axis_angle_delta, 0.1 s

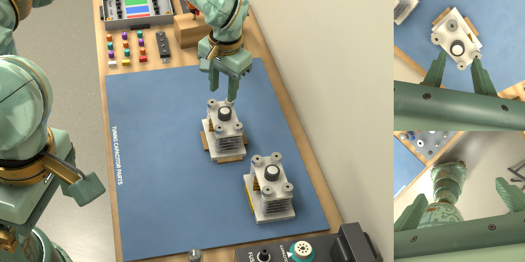R 385 -221 1308, -1 0 -100, 0 -100 0, 110. L 450 359 1036, 0 -1 -100, -91 41 0, 40. Base. Camera 663 -512 1864, -20 65 -73, 95 30 0

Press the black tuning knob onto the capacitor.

right position: 0.0 0.0 0.0
left position: -1.7 -1.3 2.5; rotation: 0.20 0.97 -0.11 0.2; gripper: 6.0
base: 0.0 0.0 0.0
